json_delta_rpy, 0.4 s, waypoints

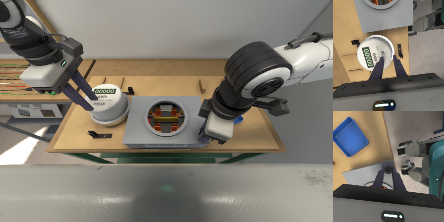R 278 -126 109, 1 0 -100, -92 38 -1, 26. L 374 264 164, 1 0 -100, -100 1 -1, 34. Base. Head 0 57. Camera 140 0 474, 54 0 -84, 0 -100 0

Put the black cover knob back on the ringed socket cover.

{"right": {"position": {"x": -1.0, "y": -2.2, "z": 0.0}, "rotation": {"roll": 0.1, "pitch": 0.3, "yaw": 0.0}, "grip": 0.00}, "left": {"position": {"x": -0.1, "y": 0.1, "z": -0.2}}, "base": {"forward": -0.1, "left": 0.0, "turn_left": 0.0}, "head": {"pan": 0.0, "tilt": -0.1}}
